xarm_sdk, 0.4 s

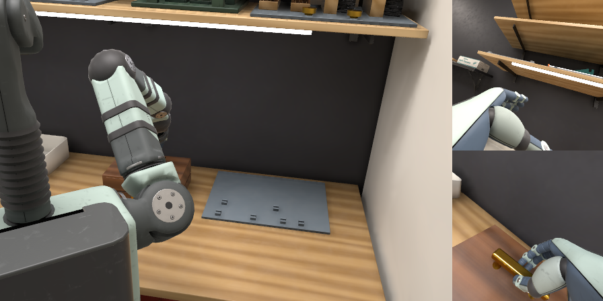R 565 -377 916, 19 22 -96, 78 -63 1, 13, tips 12 26 104, 20 52 105, 4 52 105, -8 36 47. L 541 140 1187, 17 -97 -14, -91 -10 -41, 81, tips 13 10 103, 18 -89 104, 3 -89 105, -11 -90 102. Base. Camera -529 33 1496, 76 -48 -43, -52 -86 4
right.set_servo_cartesian([564.6, -377.2, 916.0, 179.3, -16.7, 51.3])
right.set_gripper_position(138)
right.move_thumb(12.1, 25.9, 104.0)
right.move_index(20.0, 51.6, 104.9)
right.move_middle(4.4, 51.5, 105.0)
right.move_ring(-8.3, 35.8, 47.2)
left.set_servo_cartesian([541.4, 140.1, 1186.8, -109.0, -64.3, -152.6])
left.set_gripper_position(850)
left.move_thumb(12.6, 10.3, 103.3)
left.move_index(17.8, -89.0, 104.3)
left.move_middle(3.3, -89.5, 105.3)
left.move_ring(-10.6, -90.1, 102.1)
base.move(0.0, 0.0, 0.0)

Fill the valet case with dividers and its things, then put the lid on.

right.set_servo_cartesian([564.3, -377.3, 913.8, 179.3, -16.7, 51.3])
right.set_gripper_position(0)
right.move_thumb(12.7, 29.5, 102.9)
right.move_index(19.6, 49.6, 104.2)
right.move_middle(4.4, 48.5, 104.0)
right.move_ring(-8.3, 35.8, 47.3)
left.set_servo_cartesian([541.2, 140.3, 1186.9, -109.1, -64.3, -152.5])
base.move(-0.2, -0.1, 0.0)
